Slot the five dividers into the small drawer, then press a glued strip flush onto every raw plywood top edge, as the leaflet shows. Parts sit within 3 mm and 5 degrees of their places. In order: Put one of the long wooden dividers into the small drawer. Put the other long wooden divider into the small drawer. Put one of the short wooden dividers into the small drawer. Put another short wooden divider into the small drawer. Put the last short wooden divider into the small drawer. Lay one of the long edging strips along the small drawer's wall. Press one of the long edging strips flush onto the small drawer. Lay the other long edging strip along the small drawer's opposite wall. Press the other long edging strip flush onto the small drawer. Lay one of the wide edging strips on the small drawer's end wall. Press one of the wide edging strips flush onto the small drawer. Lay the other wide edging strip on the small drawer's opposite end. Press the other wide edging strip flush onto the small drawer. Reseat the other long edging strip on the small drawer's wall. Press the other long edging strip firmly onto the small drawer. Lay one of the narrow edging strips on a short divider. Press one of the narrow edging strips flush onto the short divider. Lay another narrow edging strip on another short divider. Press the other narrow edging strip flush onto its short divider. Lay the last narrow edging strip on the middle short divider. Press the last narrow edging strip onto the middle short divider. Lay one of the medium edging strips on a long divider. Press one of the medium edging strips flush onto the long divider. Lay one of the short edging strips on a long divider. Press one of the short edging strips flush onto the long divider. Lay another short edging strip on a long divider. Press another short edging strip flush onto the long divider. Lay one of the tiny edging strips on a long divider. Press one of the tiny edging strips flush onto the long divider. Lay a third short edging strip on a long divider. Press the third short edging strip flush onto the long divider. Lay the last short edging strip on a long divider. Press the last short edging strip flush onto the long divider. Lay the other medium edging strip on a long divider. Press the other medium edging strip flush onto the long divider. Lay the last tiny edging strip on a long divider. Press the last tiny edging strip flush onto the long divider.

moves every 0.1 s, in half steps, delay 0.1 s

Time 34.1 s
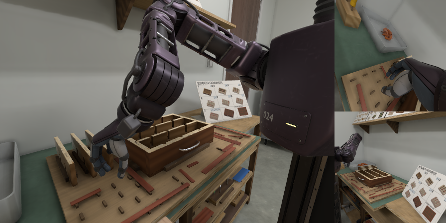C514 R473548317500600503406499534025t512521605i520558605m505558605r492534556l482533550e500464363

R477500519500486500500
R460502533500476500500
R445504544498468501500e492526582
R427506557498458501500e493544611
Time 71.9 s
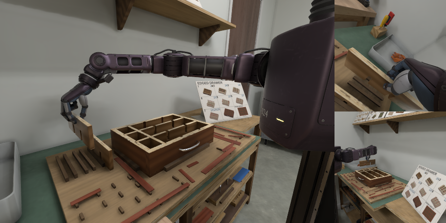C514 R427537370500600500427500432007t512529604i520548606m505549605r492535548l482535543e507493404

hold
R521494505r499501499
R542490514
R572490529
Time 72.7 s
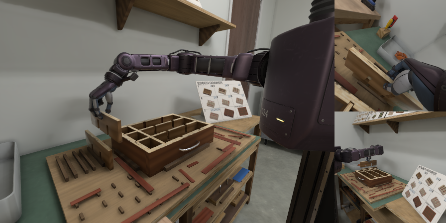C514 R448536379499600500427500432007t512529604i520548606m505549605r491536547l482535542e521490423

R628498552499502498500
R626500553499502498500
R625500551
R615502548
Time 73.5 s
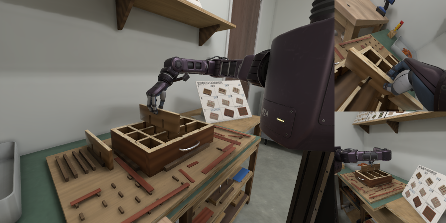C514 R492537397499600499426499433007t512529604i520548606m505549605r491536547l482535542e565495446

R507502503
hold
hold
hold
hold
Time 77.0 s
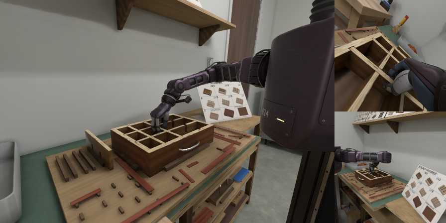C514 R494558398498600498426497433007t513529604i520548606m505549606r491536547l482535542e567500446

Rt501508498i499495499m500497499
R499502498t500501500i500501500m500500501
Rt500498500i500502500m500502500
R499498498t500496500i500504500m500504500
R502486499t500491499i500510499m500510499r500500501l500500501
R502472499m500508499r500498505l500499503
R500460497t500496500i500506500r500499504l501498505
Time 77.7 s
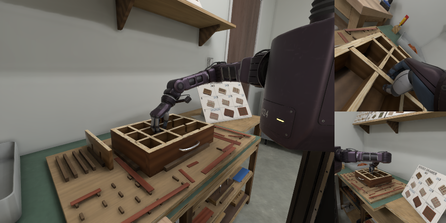C514 R494557398498600498426498433021t512522604i520555606m505556606r491536547l482535543e568499446

R500454497m500501500l500499503
R500458497r500500502
R500470497t500501500l500500501
R500484497i500499500r500500502
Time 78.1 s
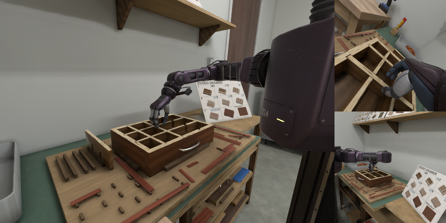C514 R494549398498600498426498433026t512520605i520559606m505558605r491534552l481534546e569498446

Rl501500501
Rr500500502l500500501
Rl500500501
Rr500500502l500500501
Rl501500501
hold
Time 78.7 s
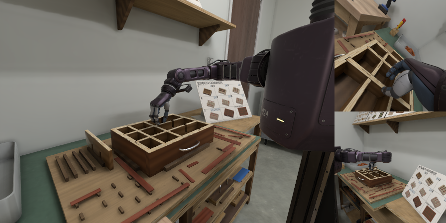C514 R494548398499600498426498433025t512520604i520558606m505558605r491534555l482533549e569498446

Rl500500501
hold
R490500497
R474500491
R451500486
R426500479
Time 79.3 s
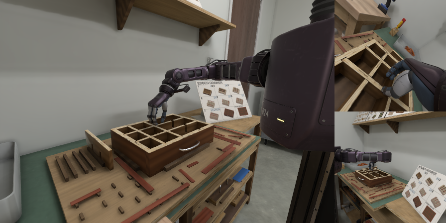C514 R491548398499600498426498433025t512520604i520558606m505558605r491534555l481533549e567498446

R405500474502498499500
R392500469
R384500467
R381500467
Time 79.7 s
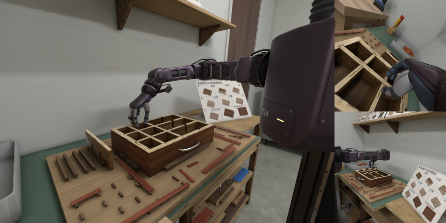C514 R472548393500600498427499432025t512520604i520558606m505558605r491534555l481533549e549497442

R384500467
R382502469503500500500
R388504470
R403508474
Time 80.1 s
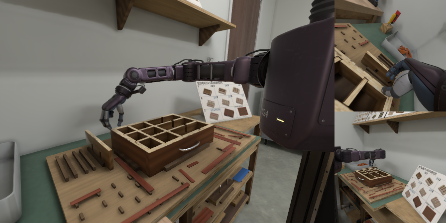C514 R445549386501600499427500432025t512520604i520558606m505558605r491534555l481533549e523500425

R426512479
R451516486e458488449
R475512493
R489504498
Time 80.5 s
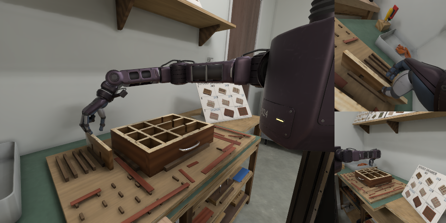C514 R433551383500600499427500432025t512520604i520558606m505558605r491534555l481533549e513499414

hold
hold
hold
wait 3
R504496499
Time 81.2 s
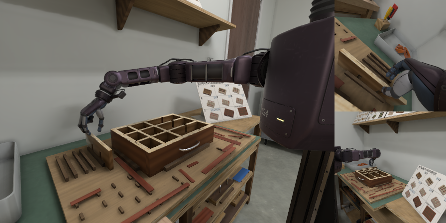C514 R433552383500600500427500432025t512520604i520558606m505558605r491534555l481533549e513500414

hold
hold
hold
R511498487
R519498479
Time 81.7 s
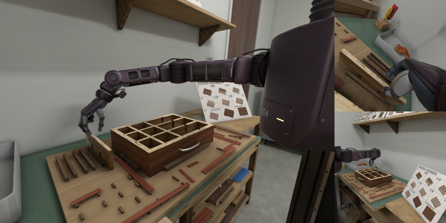C514 R433552383500600500427500432025t512520604i520558606m505558605r491534555l481533549e513499414

R523496477
R520496481
R514498488
R507498493
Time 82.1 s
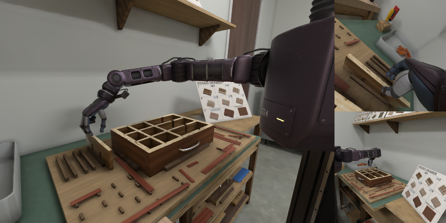C514 R437551380500600500427500432025t512520604i520558606m505558605r491534555l481533549e515498417

hold
hold
hold
R500510497
R499522496
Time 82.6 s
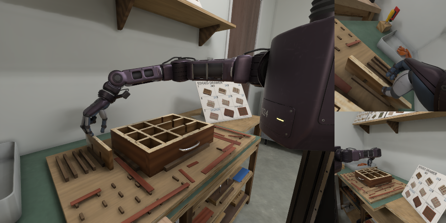C514 R438551379500600500427500432025t512520604i520558606m505558605r491534555l481533549e515498417

R499532496
R500534497
R502530496
R502522496
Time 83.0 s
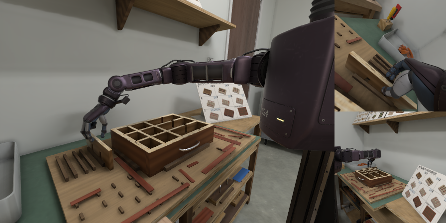C514 R437558379500600500427500432025t512520604i520558606m505558605r491534555l481533549e515502416

R502512499
R502504499
hold
Rt500505500i500493500m500495500l501499501
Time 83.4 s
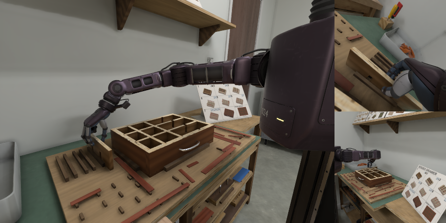C514 R437560379500600500427500432025t512520604i520558606m505558605r491534555l481533549e515503416

hold
Rt500505500i500493499m500495500
Rt500504500i500493499m500495500
Rt500504500i500494500m500495500
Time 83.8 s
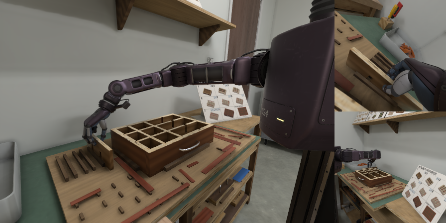C514 R437560379500600500427500432013t513526604i520550605m505552605r491534555l482532550e515503416

Rt500504500i500495500m500495500
Rt500499500i500501500m500495500
Rm500494500
Rt500506499i499495499m500498499l500500499
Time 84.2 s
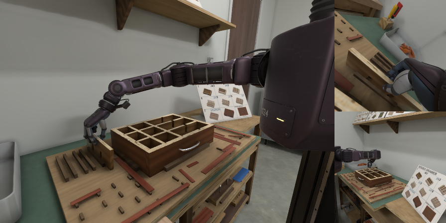C514 R437560379500600500427500432010t512525605i520548606m505548606r491534555l482532550e515503416

Rt501514496i499492498m500497497r500500498l500500498
Rt502520494i498490497m500496497
Rt502518494m499494497r500500498l501500498
R502496499i498490496m499493497r500500498l501501498
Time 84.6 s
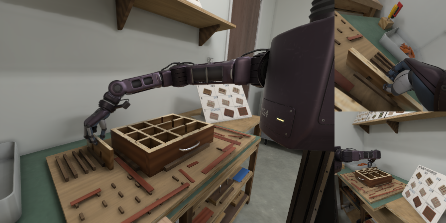C514 R437560379500600500427500432007t513528605i520547606m505548605r491534553l482533548e515503416

R502484499r500500498
R502468499r500500498l500500498
R500446497
R502428496m500494497r500500498l500500498
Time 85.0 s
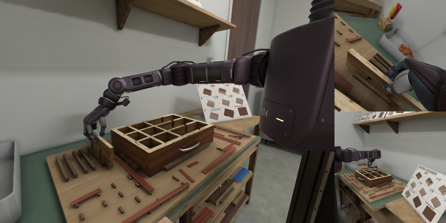C514 R437557379500600500427500432007t513527605i521547606m505547605r491534551l482533546e515502416

R502418496e501452502
R503420498
R502434499r500501498l500501498
R502454499
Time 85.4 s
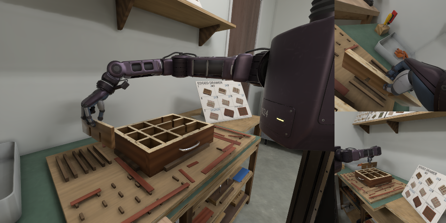C514 R437541379500600500427500432007t512527605i521546606m505548606r492534550l482533545e516493417

R500476497
hold
Rt503517494m499493496r500501499l500501499
hold
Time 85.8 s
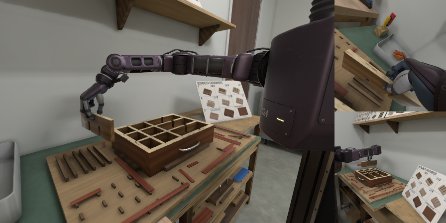C514 R437537379500600500427500432007t512527605i521546606m505548606r492535548l482534543e516491417

hold
hold
B500500499
B500500492
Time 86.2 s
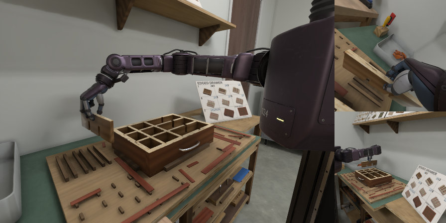C514 R437537379500600500427500432007t512527605i521546606m505548605r492536547l482535542e516491417

B500500479
B500500464
B500500450
B500500439
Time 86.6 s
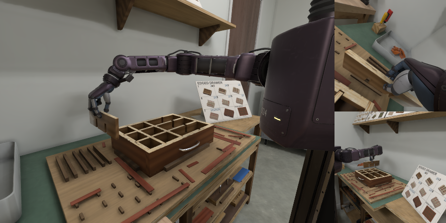C514 R441537389500600500422500437007t512527605i521546606m505548605r492536547l482535542e521491421

R503496498 B500500431
B500500425
Rt504517494i496490496m500493497 B500500424
B500500426
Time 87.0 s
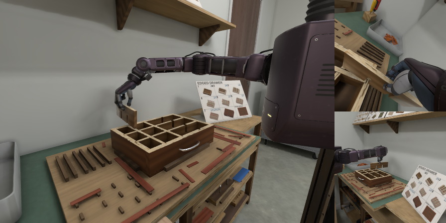C514 R457537418500600500411500454007t512527605i521546606m505548605r492536547l482535542e540491432

R500498497 B500500431
B500500439
B500500452
B500500465
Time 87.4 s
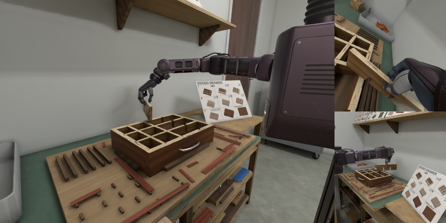C514 R477537441500600500404500472007t513528605i519547606m505547605r492536547l482535542e562491440

R499498496502500499500 B500500480
hold
hold
hold
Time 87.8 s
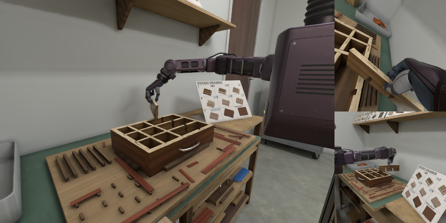C514 R483537447500600500403500477007t513528605i519547606m505547605r492536547l482535542e570491441

hold
hold
R514494485500494500500
R530490469500486500500
R553488447499474498500
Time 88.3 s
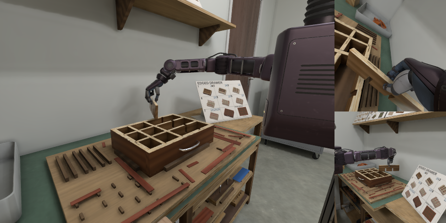C514 R484537445500600500403500474007t513528605i519547606m505547605r492536547l482535542e572490442

R572492432500466497500t502516495i499489496
R587496416500458497500e564496518
R594498408500454497500e565498515
R589500412499456496500e557502511
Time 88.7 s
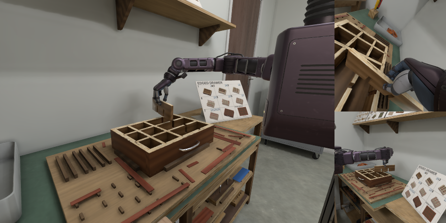C514 R498536431501600501412501452007t513527605i521547606m505548605r492536547l482535542e585490446

R578502423499462496500e545504508
R557506442498470497500e532502504
R539508462499480498500
R519508482499490498500
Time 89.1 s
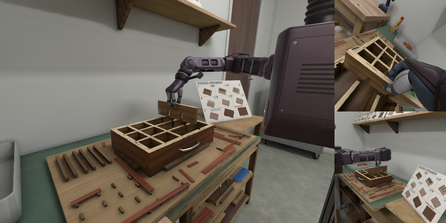C514 R512537418503600501426503432007t512527605i521546606m505548605r492536547l482535542e592490447

R507502493
hold
hold
hold
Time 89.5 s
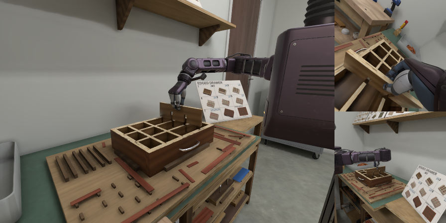C514 R514538416503600501428503430007t512527605i521546606m505548605r492536547l482535542e592491447

R500498497500502500500
R500500497500504500500
R499502498502506499500
R499502498
R500502497501504502500
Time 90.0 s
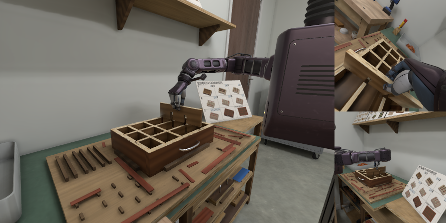C514 R514538416504600501426503433007t512527605i521546606m505548605r492536547l482535542e592491447

R500502497501506502500
hold
R500500497502504499500
hold
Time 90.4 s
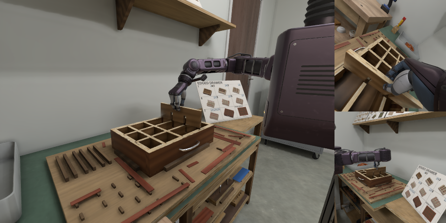C514 R514539416503600501424503435007t512527605i521546606m505548605r492536547l482535542e593491447

R500500497500502500500
hold
hold
Rt504517494m500494497
hold
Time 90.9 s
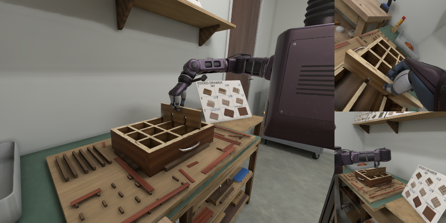C514 R514539416503600501423503436007t512527605i521546606m505548605r492536547l482535542e593491447

hold
R500500500
R500502500501500502500
R500504500
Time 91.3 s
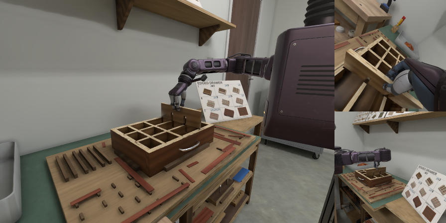C514 R514539417503600501423503436007t513527605i521547606m506548605r492536547l482535542e593491447

R500506497
R500508497
R500510497
R500512497
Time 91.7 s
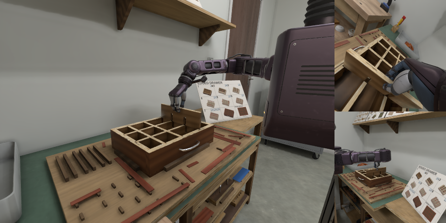C514 R514541417502600502423503436007t513527605i521547606m506548605r492536547l482535542e593492447

R500514497
hold
hold
hold
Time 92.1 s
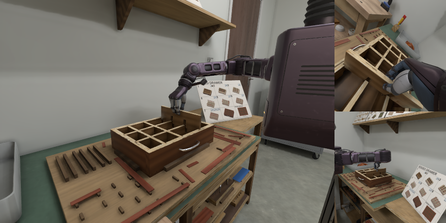C514 R514543417503600502423503436007t513527605i521547606m506548605r492536547l482535542e593493447

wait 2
R499502498
R499506498
R500518497
R500528497
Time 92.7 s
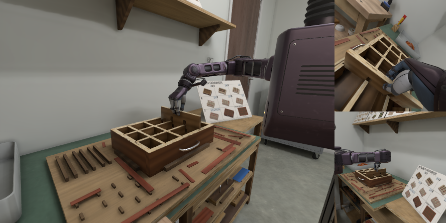C514 R514545417502600502423503436007t513527605i521547606m506548605r492536547l482535542e593493447

R500540497
R500546497
R500548497
R500544497i497489495m499495498
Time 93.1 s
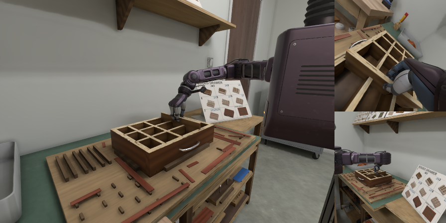C514 R514554417503600502423503436007t513527605i521547606m506548605r492536547l482535542e592498447

R499532498500500500500
R500520497
R500508497e500500500
Re500498500
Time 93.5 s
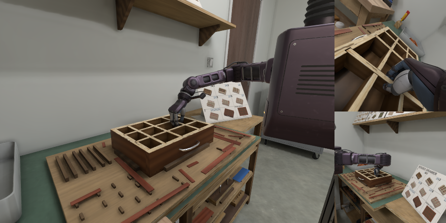C514 R514558417502600501423503436007t513527605i521546606m506548605r492536547l482535542e592500447

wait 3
Rt502508498i498494498m500497499
Rt500499500i500499500m500499500
R502500499t500498500i500502500m500502500
R502498499t500496500i500504500m500505500
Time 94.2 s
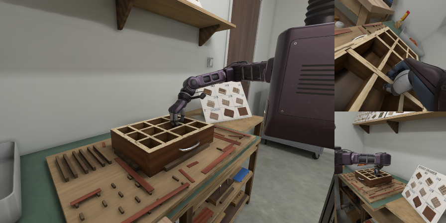C514 R514558417502600501423503436009t513526605i521547606m506548606r492536547l482535542e592499447

R502486499t500492500i500513500m500511500r500500501l500500501
R500474497t500493500i500512500r500499504l501498504
R500460497t500497500i499507500m500506500r500499503l500499503
R498452497t500501500m499501500r500499505l501498505
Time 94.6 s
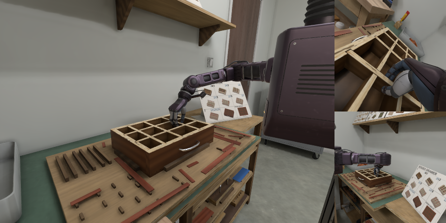C514 R514556417503600501423503436025t513519605i521557606m506557606r492535549l482535544e592498447

R499458498r500499504
R499470498r500499504l500499503
R500484497r500500502
Rr500500501l500500501
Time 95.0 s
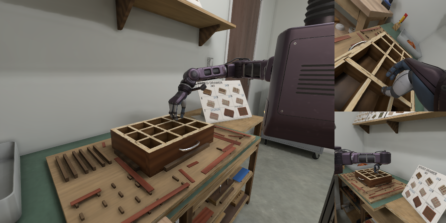C514 R514548417503600501423503436026t513520605i520559606m505558606r492534554l482532549e593495447

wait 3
Rl500500501
hold
hold
R499500498
hold
hold
R500500497
hold
Rt500499500i500501500m500500499
Rt500493501i499509501m500493495
Rt500482501i497520501m499484482
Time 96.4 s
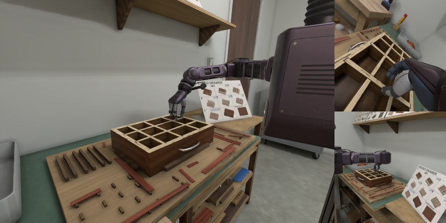C514 R514548417503600501424503436026t513520605i520559606m505558605r492534555l482532550e593495447

Rt500474499i495526499m500480467
Rt500476497i495521497m501487465
Ri496511497m501496479
Rm500499492
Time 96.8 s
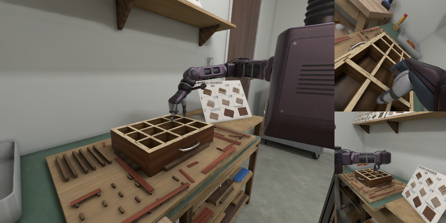C514 R514548417503600501423503436055t513494604i515587605m505537569r492534555l482532550e593495447

Rm500499496
hold
hold
R500494497m500500499e500490500
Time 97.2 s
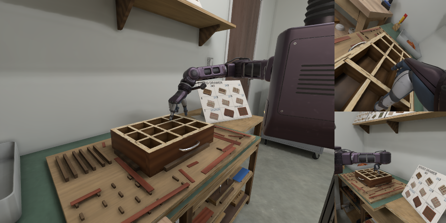C514 R514548417503600501423503436060t513490603i513588604m505536563r492534555l482532550e593495447

R500482497e500480500
R500468497e500466500
R499456496e500454500
R499444498e500442500
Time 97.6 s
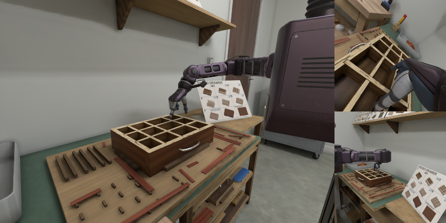C514 R514544417503600501424503436060t513490603i513588604m505536563r492534555l482532550e593492447

R499436498e500440500
R500436497e503444500
R500442497e503448500
R500448497e503450500
